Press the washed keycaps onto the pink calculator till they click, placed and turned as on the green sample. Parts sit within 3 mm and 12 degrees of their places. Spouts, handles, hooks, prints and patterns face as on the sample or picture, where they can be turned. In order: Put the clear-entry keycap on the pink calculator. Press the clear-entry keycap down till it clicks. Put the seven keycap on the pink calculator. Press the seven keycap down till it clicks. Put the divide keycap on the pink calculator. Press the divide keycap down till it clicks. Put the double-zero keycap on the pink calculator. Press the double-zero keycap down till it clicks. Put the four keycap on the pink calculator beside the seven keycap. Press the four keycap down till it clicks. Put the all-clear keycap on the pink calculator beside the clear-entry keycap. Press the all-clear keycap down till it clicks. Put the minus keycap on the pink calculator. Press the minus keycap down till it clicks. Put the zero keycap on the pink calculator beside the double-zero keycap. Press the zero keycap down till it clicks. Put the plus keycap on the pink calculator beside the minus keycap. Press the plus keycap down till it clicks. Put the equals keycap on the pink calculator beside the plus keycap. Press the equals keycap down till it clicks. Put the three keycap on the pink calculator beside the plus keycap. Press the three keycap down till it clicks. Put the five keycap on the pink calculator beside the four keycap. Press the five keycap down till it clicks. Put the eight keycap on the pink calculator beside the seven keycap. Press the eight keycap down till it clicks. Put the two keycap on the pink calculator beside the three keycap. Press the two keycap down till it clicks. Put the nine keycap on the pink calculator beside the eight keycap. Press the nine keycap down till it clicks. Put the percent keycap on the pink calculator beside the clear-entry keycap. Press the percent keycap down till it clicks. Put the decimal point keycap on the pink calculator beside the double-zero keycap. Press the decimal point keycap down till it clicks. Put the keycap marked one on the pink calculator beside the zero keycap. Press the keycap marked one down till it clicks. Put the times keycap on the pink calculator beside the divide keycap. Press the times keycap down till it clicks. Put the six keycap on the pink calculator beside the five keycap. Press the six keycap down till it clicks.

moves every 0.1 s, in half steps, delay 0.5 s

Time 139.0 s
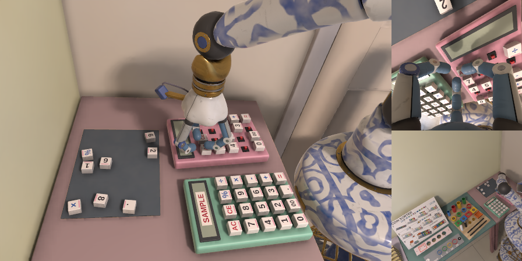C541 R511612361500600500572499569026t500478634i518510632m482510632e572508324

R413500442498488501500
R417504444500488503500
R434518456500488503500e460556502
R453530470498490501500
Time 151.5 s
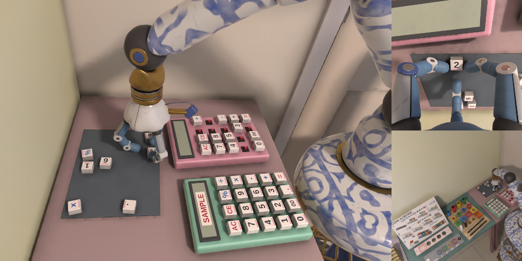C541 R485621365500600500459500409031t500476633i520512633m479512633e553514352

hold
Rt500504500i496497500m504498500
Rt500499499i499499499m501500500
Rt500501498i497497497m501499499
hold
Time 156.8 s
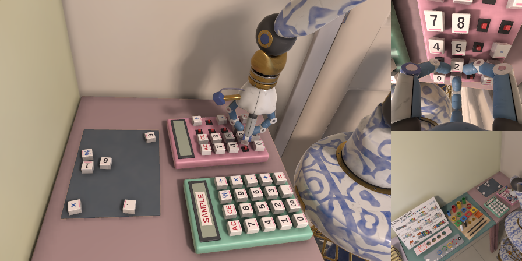C541 R542615379500600500525500597022t500480633i516511633m485509631e585494341

Rt500498500m497502500
hold
hold
R500498500
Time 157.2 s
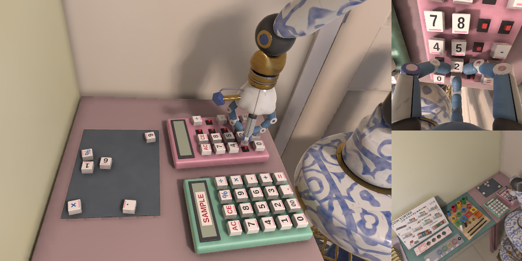C541 R542615379500600500525500597022t500480633i517511633m485509631e585494341

R500494500
R498490501t500505499i498497499m501499501
R492494499t500507499i496496499m504497501
R484498495m503498501
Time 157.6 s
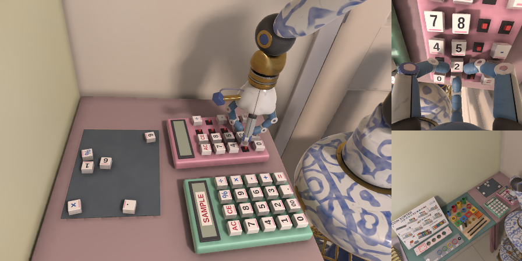C541 R542615379500600500525500597027t500477633i518512633m483510631e585494341

R488500497t500504500i496497500m504498500
Rt500503500i496498500m504497500
R500500500t500504500i496498500m504498500
Rt500501499i498499499m502499499
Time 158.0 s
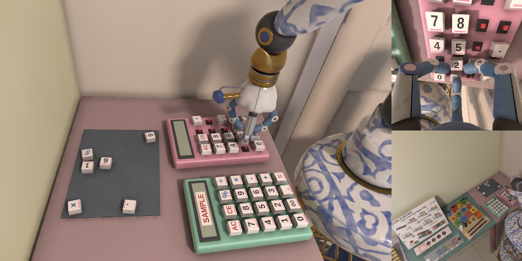C541 R542614379500600500525500597024t500480633i518511633m483510632e586494341

Rt500503498i495497497m505497497
Rt500504500i496498500m504498500
Rm503498501
Rt500503501i498499502m503498502
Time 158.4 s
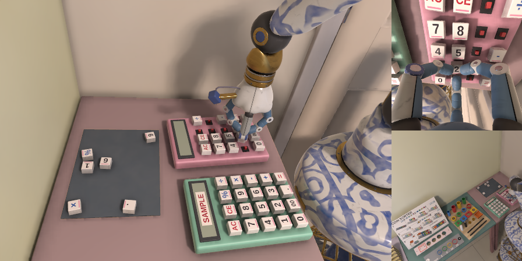C541 R540614378500600500525500597013t500486633i513507632m487507633e585495340

Rt500504501i497498501m504498501
Rt500505500i496498500m504498500
R500504500t500501499i498499499m502499498
R500506500t500503498i495497497m505497497
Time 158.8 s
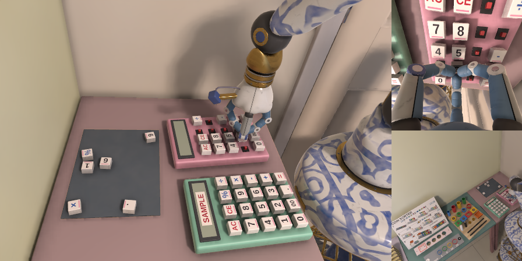C541 R540614378500600500525500597004t500490632i508505631m492505632e585495340

R500508500m505496496
R500508500m505497497
R500512500t500505497i494497496m506496496
R500514500t500507495i491495493m510494493
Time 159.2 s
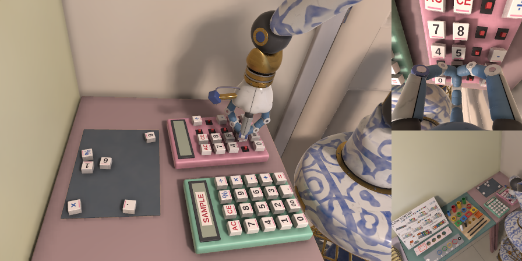C541 R540614378500600500525500597000t500493634i507504634m493504634e585495340

Rt500508495i489494492m511493492
R500512500
hold
hold
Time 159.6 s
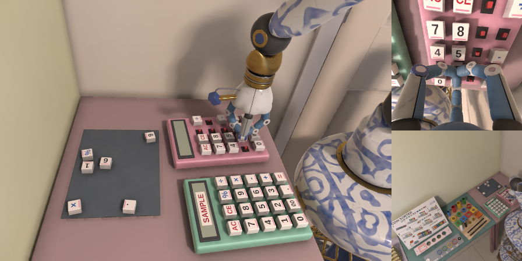C541 R540615378500600500525500597000t500492633i507504633m494504633e584495340

R490492497
R477476492i491495494
R448478486500504500500t500502497i496498496m504497496
R422490477500506500500t500491500i506504499m493504499
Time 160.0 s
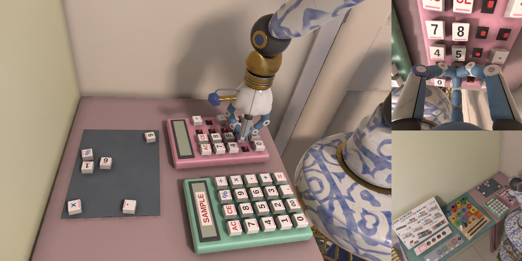C541 R540615378500600500525500597000t500493632i506503632m494504632e583495340

R403498471500508500500t500484500i514508500m486508500
R399498469500508500500t500485502i514509501m486508501
R396498469501508502500t500491500m490506501
R396500469500508503500i504503501
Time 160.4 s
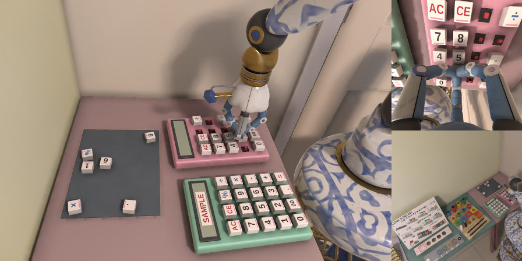C541 R536612377500600500525500597000t500493633i506503632m495503633e584495339

R396500469500508503500e443552479
R397498471500508503500e442556485
R396500469500508503500e445558495
R397500471500508503500e445560503
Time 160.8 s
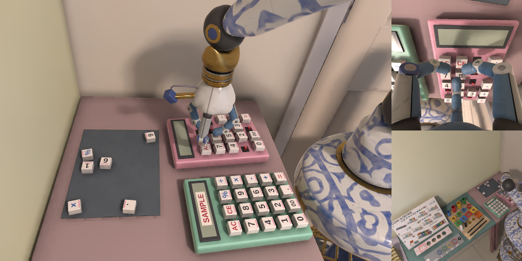C541 R516612370501600500531499595026t500478633i518510632m482510633e573503332

R400500471500508503500
R406504472500508503500
R424518476500508503500
R444528484500508503500
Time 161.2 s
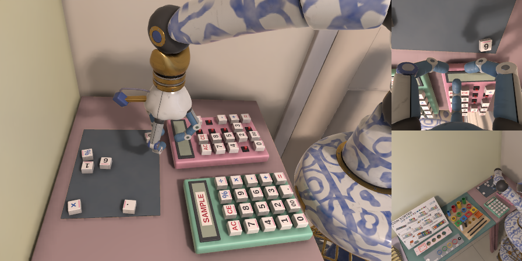C541 R493612363501600500537499593031t500476632i520512633m480512633e560515328

R469530491
R486524498500502503500
R496512501
hold
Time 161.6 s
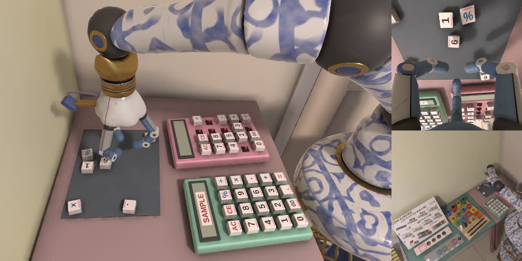C541 R472613356501600501542499591031t500476632i520512633m480512633e548529329

R501500502
hold
R500500500
R500506500
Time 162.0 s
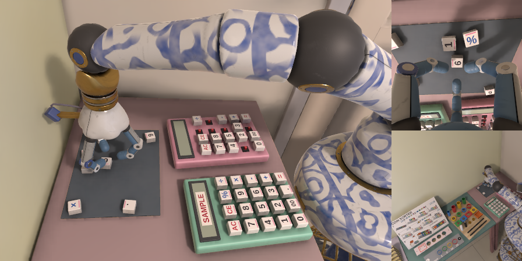C541 R467619355500600500545500589031t500476632i520512633m480512633e542537332

R500512500
R502514499
R502512499
R500508500
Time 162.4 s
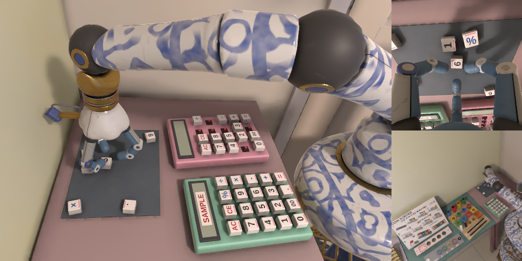C541 R467619355500600500545500589031t500476632i520512633m480512633e542537331

hold
hold
Rt500503500i497498500m502499500
Rt500506500i496497500m504497500
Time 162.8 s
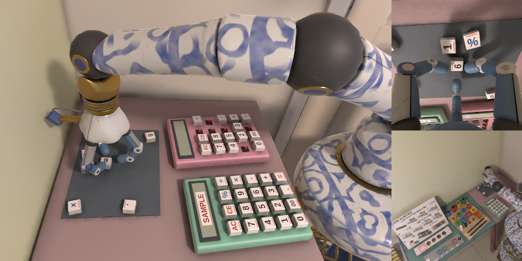C541 R467622355500600500545500589031t500476632i520512633m480512633e542538331

Ri496497500
Rt500504500i495497500m504497500
Rt500500499i498499498m501500499
Ri497498497m501500498
Rm501500499
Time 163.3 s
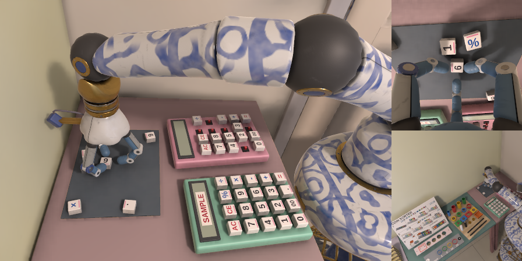C541 R467622355500600500545500589029t500478632i519511633m480511633e542538331

Rt500503499i498497499m502499500
hold
hold
hold
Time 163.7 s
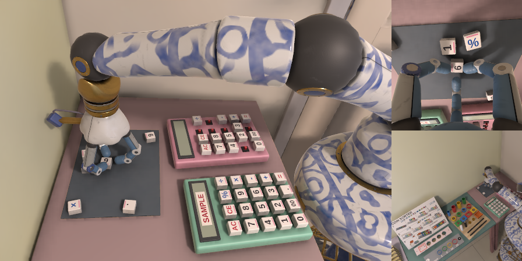C541 R467622355500600500545500589023t500480633i517511633m484509632e542538331

R500496500
R500490500
R501472502
R505454504500498500500
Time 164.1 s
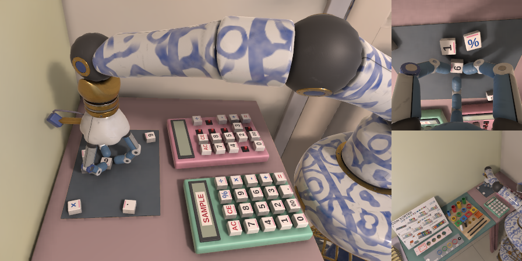C541 R467622355500600500545500589022t500480633i517511633m486508632e542538331

R524446512499482498500
R548448525499460498500
R571466537500436500500e546430499
R590488546500420500500e552428504
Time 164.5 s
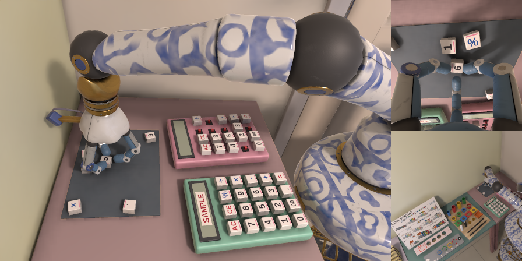C541 R467621355500600500545500589021t500480633i517511633m486508632e542538331

R598498550500414497500
R599500552500412497500
R596500551499412498500
R596500551499414498500
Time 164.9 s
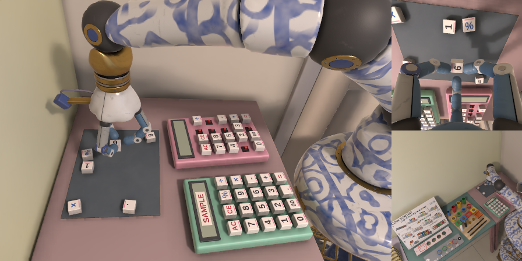C541 R474610359499600500525500597021t500480633i517511633m486508632e547529332

R595500550502414499500
R591500548502414499500
R576502541500424497500
R561504533500440497500
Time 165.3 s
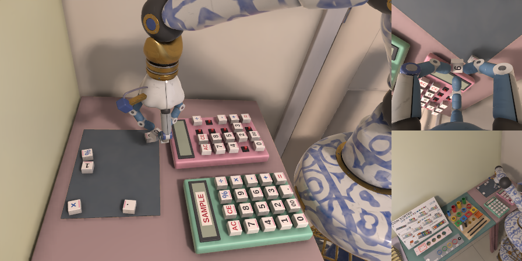C541 R494609370499600500462500593021t500480633i517511633m486508632e559512336

R541508522500462497500
R524508512499480498500
R512506506500492500500
R504502502502498499500
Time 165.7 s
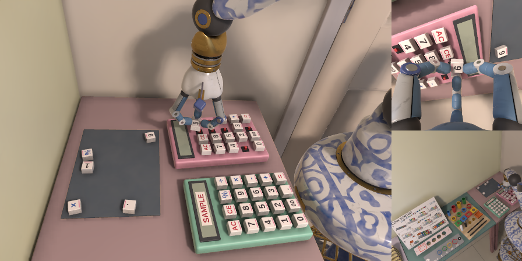C541 R514609381499600500414499552021t500480633i517511633m486508632e571500347

hold
hold
R501510502
R503518500
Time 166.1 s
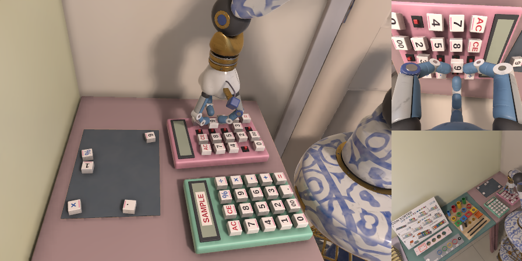C541 R522611385500600499404500528021t500480633i517511633m486508632e576497353

R500518500
R500512500
R500506500e494502495
R500504500e495502494
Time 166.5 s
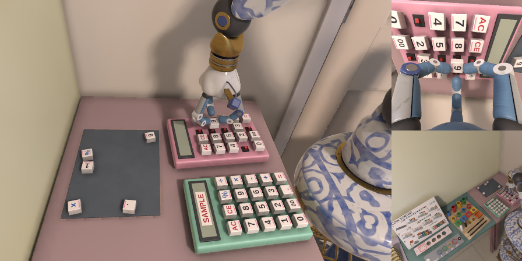C541 R522611385500600500404500528021t500480633i517511633m486508632e576497353

Re498500497
hold
hold
hold
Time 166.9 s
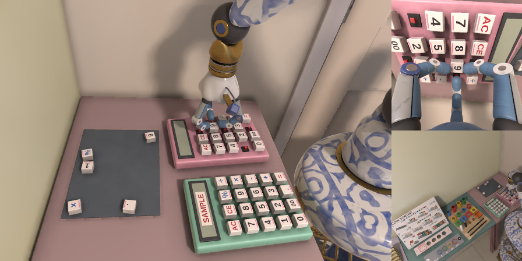C541 R522615385500600500404500528021t500480633i517511633m486508632e574498353

Rt500501500i499498499
Rt500500499i499500500
Rt500499500i501501500m499501500
Rt500498500i502501500m498501500
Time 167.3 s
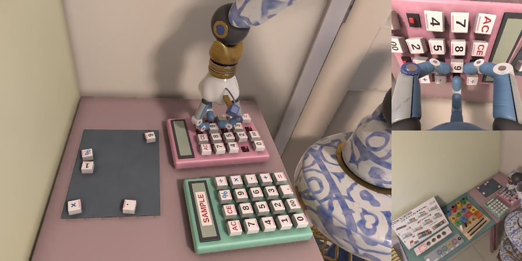C541 R522615385500600500404500528021t500480633i517511633m486508632e573498352

Rt500498500m497502500
Rm497502501
hold
Ri500499499m498501501
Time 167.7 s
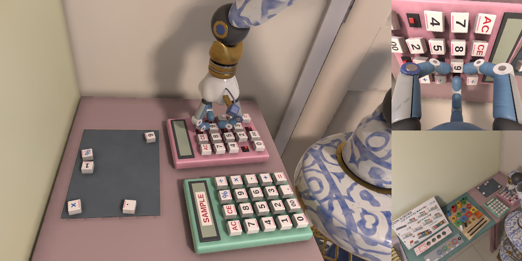C541 R522615385500600500404500528021t500480633i517511633m486508632e573498352

R500496500
R500490500
R502490496t500505500i496497500m504497500
R502496489
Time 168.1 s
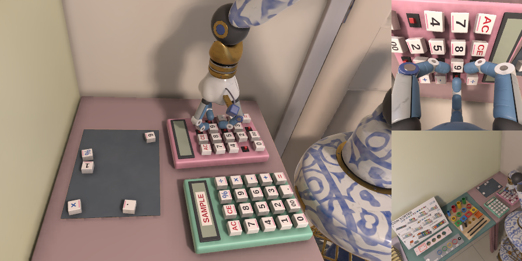C541 R522615385500600500404500528027t500478633i519512633m483510632e573498352

R501500487t500505500i496497500m505497500
Rt500504500i495497500m505498500
Rt500504500i495498500m504498500
Rt500504500i495498500m505497500
Rt500504500i495497500m505497500
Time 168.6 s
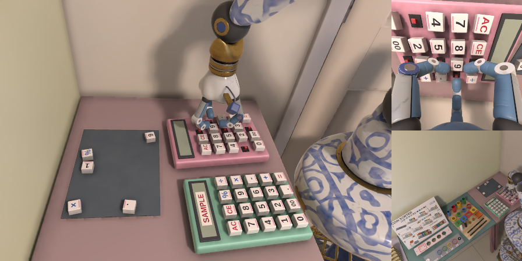C541 R522614385500600500404500528025t500479633i518511633m482510633e574497352

Rt500504500i496497500m505497500
Rt500505500i495497500m505497500
Rt500505500i495497500m504498500
Rt500505500m503498499
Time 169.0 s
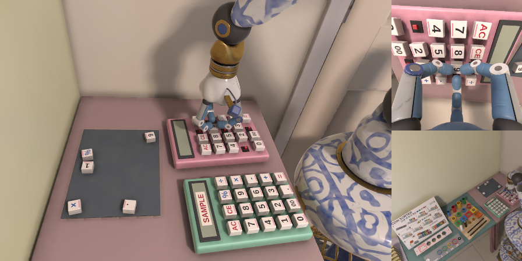C541 R523614383500600500404500528012t500485633i512507633m488507633e575497351

R500502500t500502499i497498498m503498498
R500504500t500503498i495497496m506497496
R500506500
R500508500m506497496
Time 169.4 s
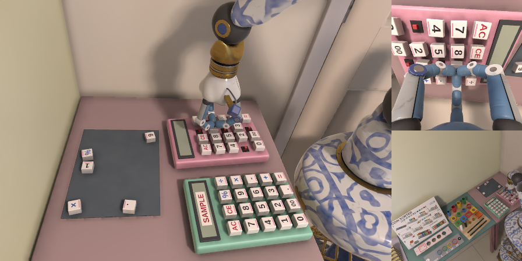C541 R523614383500600500404500528001t500490633i508504633m493504633e575497351

R500510500
R500512500t500503498
R502514499
hold
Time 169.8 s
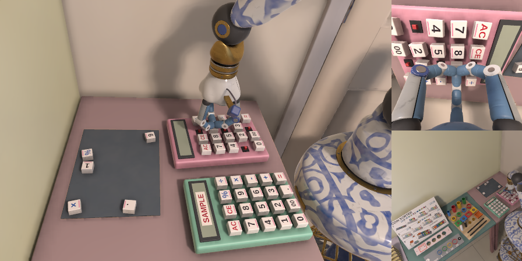C541 R522614383500600500404500528000t500492633i507504634m493503634e574497351

hold
R495494496t500502499
R483478493m505498498
R452478485500490500500t500498499i499500498m500501498
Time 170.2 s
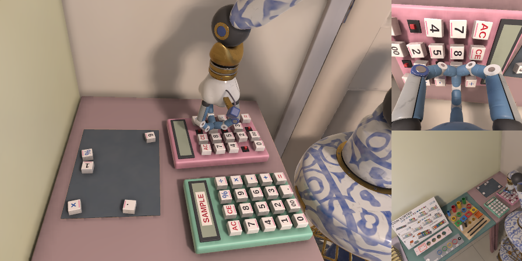C541 R522615383500600500404500528000t500492633i507503633m494503633e574498351

R425488478500482500500t500490500i507505499m492506499
R408498472500478500500t500484501i513508499m486509499
R406500469498478501500t500487500i513508500m487508500
R407500471500478503500
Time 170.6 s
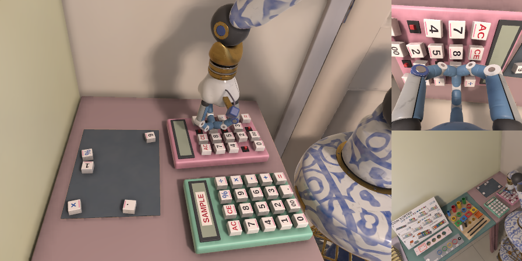C541 R521614383500600500404500528000t500492633i507503634m494503634e574498351

R407500471500478503500i504502500e446546487
R406500469500478500500
R403500469501476502500
R406500472500478503500
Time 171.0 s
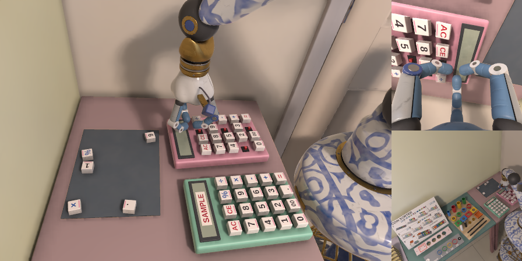C541 R505612377501600500401501515020t500480633i514508633m485509633e567502349

R407500471500478503500
R408504472500478503500
R411508473498478501500
R430518479498478501500
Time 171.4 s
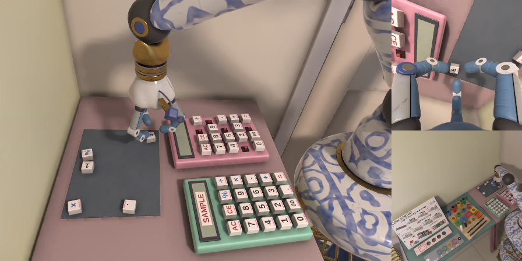C541 R484612370501600500400501498031t500476632i520512633m479512633e555512347

R452530485500478503500
R474530492500484503500
R489524498500490503500
R496512501
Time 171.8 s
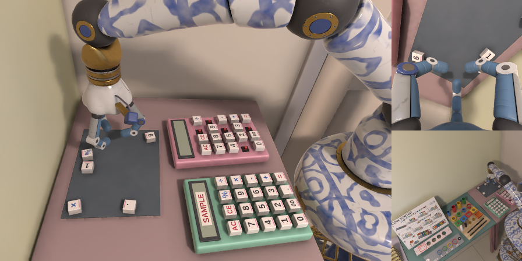C541 R464612363501600501402501481032t500476632i520512633m479512633e543527348

R500504500498498501500
hold
R501500502500500500500
hold
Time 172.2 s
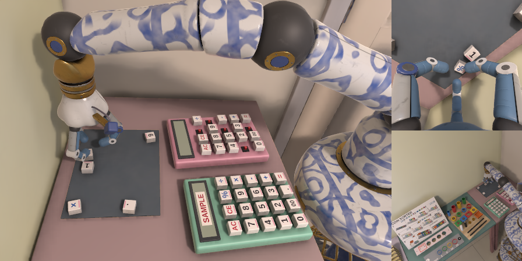C541 R455618360501600500405501468032t500476632i520512633m479512633e535542351

R500506500
R500512500
R500514500
R500512500
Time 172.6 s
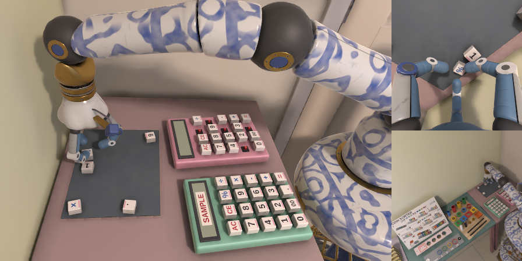C541 R455619360500600500406500466032t500476632i520512633m479512633e535542352

hold
R501502502
Rt500503500i498499501m503498500
R500502500t500506500i497498501m504497500
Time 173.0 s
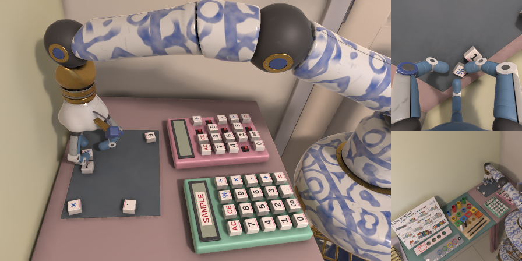C541 R455621360500600500406500466032t500476632i520512633m479512633e535543352

Ri497498501m504497500
Rt500504500i497497501m505497500
Rt500501500i500500501m501500499
Rt500499499i498499499m503499498
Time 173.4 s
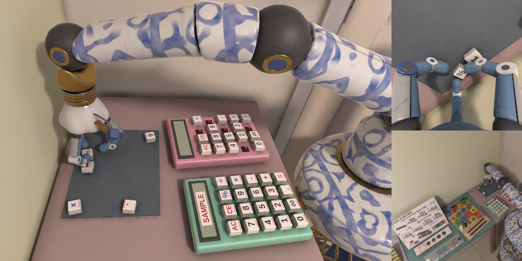C541 R455622361500600500406500466031t500476632i520512632m479512633e535543352

hold
hold
hold
hold
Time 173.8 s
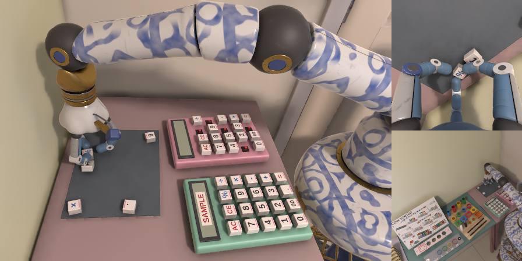C541 R455622360500600500406500466022t500482633i517510633m482509634e535543352

hold
hold
hold
hold
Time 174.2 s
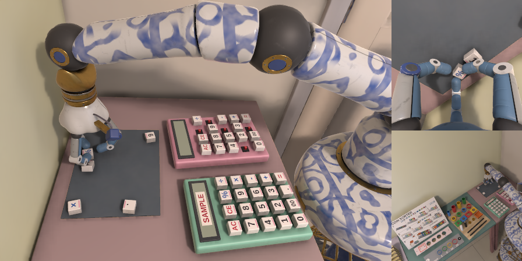C541 R455622360500600500406500466023t500481632i517509632m482509633e535543352

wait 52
R500498500
R500492500
R500482500
R501472502500504500500
R504464502500520500500
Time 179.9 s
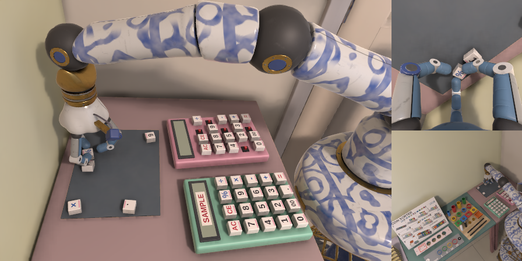C541 R455622360500600500406500466023t500481632i517509632m482509633e535543352

R510458503500538500500
R522458506500560500500
R537466513500576500500e527450476
R549478516502582499500
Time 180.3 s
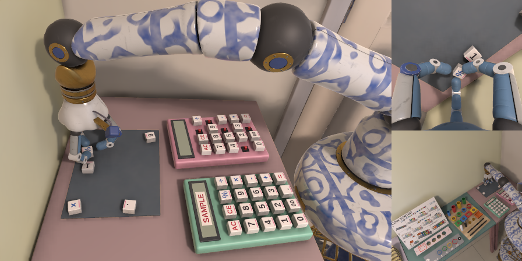C541 R455619360500600500406500467023t500481632i517509633m482509633e535542352

R553490519502582499500
R556498519502582499500
R556500519500582500500
R555500517500582500500
